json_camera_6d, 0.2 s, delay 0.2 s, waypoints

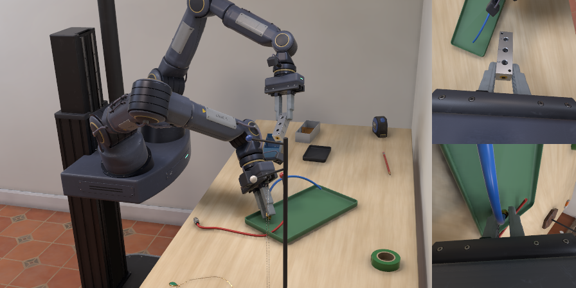R 134 176 1438, 26 90 -34, 45 -43 -78, 14. L 201 -81 1641, -3 98 -19, -81 9 58, 25. Camera 734, -4 -93 -37
{"right": {"position": [0.134, 0.176, 1.438], "rotation": [0.854, -0.051, 0.518, 0.451, -0.425, -0.785], "gripper": 0.014}, "left": {"position": [0.201, -0.081, 1.641], "rotation": [-0.585, -0.168, -0.794, -0.811, 0.088, 0.579], "gripper": 0.025}}

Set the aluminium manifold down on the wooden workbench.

{"right": {"position": [0.134, 0.175, 1.437], "rotation": [0.853, -0.051, 0.519, 0.452, -0.425, -0.784], "gripper": 0.022}, "left": {"position": [0.201, -0.081, 1.641], "rotation": [-0.582, -0.168, -0.795, -0.813, 0.088, 0.576], "gripper": 0.000}}
